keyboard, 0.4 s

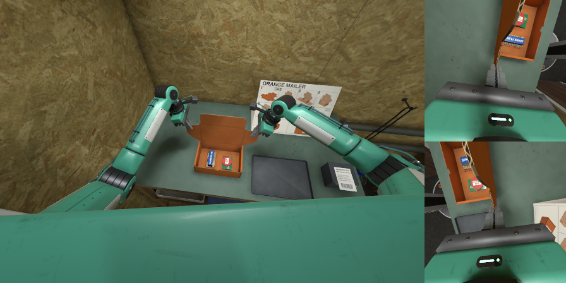R 196 655 454, -34 94 4, 14 0 99, 2. L -109 651 497, 34 94 -5, -13 0 -99, 2. Base. Head -3 58. Camera 851, 0 85 53, 100 0 0

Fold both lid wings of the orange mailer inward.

R> a5 s13 e17 l1 x2 L> d1 f1 s13 q16 x2
